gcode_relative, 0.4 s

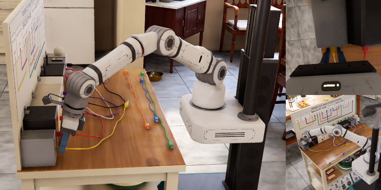R 672 468 813, 29 1 -96, 3 -100 0, 24. Base. Camera 555 1654 1471, -11 -92 -37, -99 11 3

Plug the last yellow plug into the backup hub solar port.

G91 G1 X-9.0 Y-11.9 Z22.1 A0.2 B0.1 C-4.4 S22.0
